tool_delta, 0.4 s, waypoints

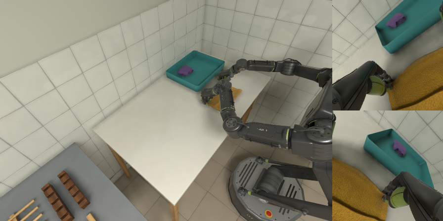R 368 905 1049, 3 100 -2, -78 4 62, 2, tips 15 35 125, 21 51 126, 4 52 127, -13 47 122, -27 49 110. L 232 905 878, 3 100 -1, 78 -3 -62, 0, tips 15 -37 126, 22 -53 127, 3 -51 127, -13 -47 122, -28 -49 109. Base. Camera 1722, -5 75 66, 100 6 0

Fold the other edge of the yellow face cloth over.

R499497498499500500498t503527490i499486494m501492496r500500500l500500500 L498503498501500500500t503473489i498516494m501509496r500500500l500500500 B500500500
